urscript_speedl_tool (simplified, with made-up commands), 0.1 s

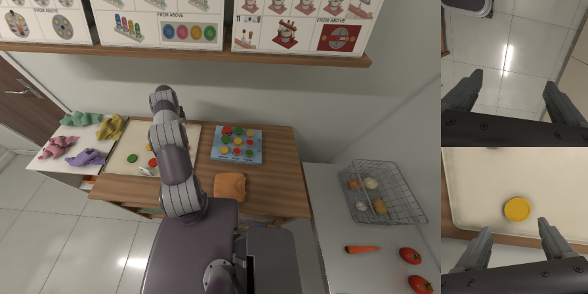R -260 750 659, -2 99 11, -96 1 -27, 71. L -411 653 -474, 0 100 0, -7 0 -100, 94. Base. Head -86 57. Camera 844, 0 84 54, 100 0 0

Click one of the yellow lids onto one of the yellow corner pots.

right: speedl(in_tool([-0.008, 0.023, 0.023, 0.03, 0.03, -0.10]), a=5)
right: rq_move(63)
left: speedl(in_tool([0.000, 0.000, 0.000, 0.00, 0.00, 0.00]), a=5)
left: rq_move(0)
set_base([0.000, 0.000, 0.00])
set_head([0.00, 0.00])
